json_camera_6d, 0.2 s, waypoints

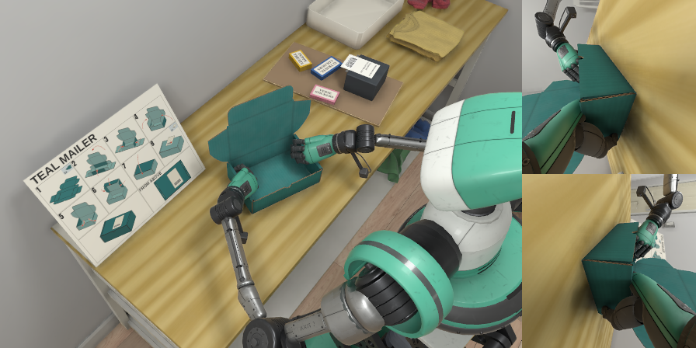R 126 -68 1434, -40 -14 91, -86 41 -31, 6, tips 16 42 123, 21 63 124, 4 62 124, -13 62 121, -28 63 109. L -74 27 1367, -42 -16 89, -84 44 -31, 5, tips 18 -38 123, 21 -58 124, 5 -59 126, -12 -60 121, -27 -60 109. Base. Camera 1149, 1 -59 -81
{"right": {"position": [0.126, -0.068, 1.434], "rotation": [0.329, 0.900, 0.284, -0.857, 0.411, -0.311], "gripper": 0.006, "thumb": [0.016, 0.042, 0.123], "index": [0.021, 0.063, 0.124], "middle": [0.004, 0.062, 0.124], "ring": [-0.013, 0.062, 0.121], "little": [-0.028, 0.063, 0.109]}, "left": {"position": [-0.074, 0.027, 1.367], "rotation": [0.340, 0.885, 0.318, -0.843, 0.437, -0.313], "gripper": 0.005, "thumb": [0.018, -0.038, 0.123], "index": [0.021, -0.058, 0.124], "middle": [0.005, -0.059, 0.126], "ring": [-0.012, -0.060, 0.121], "little": [-0.027, -0.060, 0.109]}, "base": [0.000, 0.000, 0.000]}

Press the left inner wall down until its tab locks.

{"right": {"position": [0.125, -0.066, 1.440], "rotation": [0.335, 0.894, 0.297, -0.851, 0.422, -0.313], "gripper": 0.000, "thumb": [0.017, 0.049, 0.120], "index": [0.021, 0.062, 0.124], "middle": [0.004, 0.060, 0.123], "ring": [-0.012, 0.061, 0.121], "little": [-0.028, 0.062, 0.109]}, "left": {"position": [-0.074, 0.039, 1.382], "rotation": [0.360, 0.858, 0.365, -0.845, 0.466, -0.262], "gripper": 0.000, "thumb": [0.016, -0.047, 0.120], "index": [0.021, -0.055, 0.123], "middle": [0.004, -0.053, 0.123], "ring": [-0.012, -0.058, 0.121], "little": [-0.027, -0.058, 0.109]}, "base": [0.000, 0.001, 0.000]}
